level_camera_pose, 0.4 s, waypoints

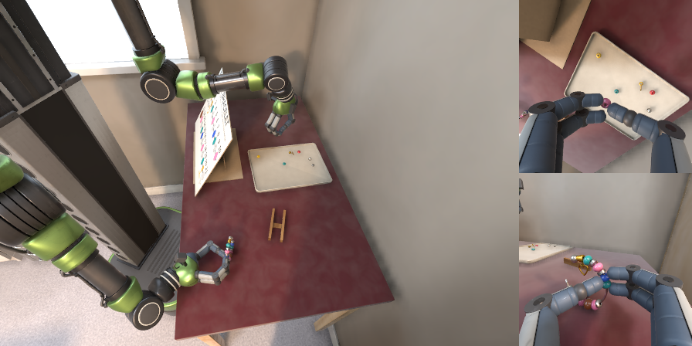R -71 674 250, 96 -4 29, 27 -19 -94, 5, tips 0 -11 128, 12 11 130, -12 10 130. L 85 587 678, -12 98 -16, 78 19 60, 2, tips 0 11 129, 12 -11 131, -12 -6 130. Base. Camera 732, 2 77 64, 100 -2 0
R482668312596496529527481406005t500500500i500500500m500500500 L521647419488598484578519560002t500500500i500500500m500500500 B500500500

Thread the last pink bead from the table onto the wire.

R482668312596496529527481406000t500503499i500495496m500496498 L513647390488597480590519540000t500498499i500505497
